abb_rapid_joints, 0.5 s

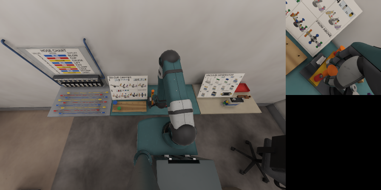R joints -7 65 136 -58 0, 400 59 146, 0 0 -100, 99 13 0, 17, tips 15 29 125, 24 61 126, 7 62 125. Torso joints 964. Head 0 62. Camera 4 173 1037, 47 0 -88, 0 -100 0
MoveAbsJ [-7.4,64.7,136.1,-57.8,-0.4], vmax, fine, tool0;
g_MoveTo 17.0;
Set_thumb [15.3,29.3,124.5];
Set_index [24.3,61.1,125.9];
Set_middle [6.7,61.5,125.4];
Set_torso [964.4];
Set_head [0.0,62.0];

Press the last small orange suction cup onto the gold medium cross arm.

MoveAbsJ [-7.6,69.3,133.0,-59.2,-0.2], vmax, fine, tool0;
g_MoveTo 13.1;
Set_thumb [15.8,31.8,124.4];
Set_index [23.9,58.6,125.8];
Set_middle [6.7,60.8,125.2];
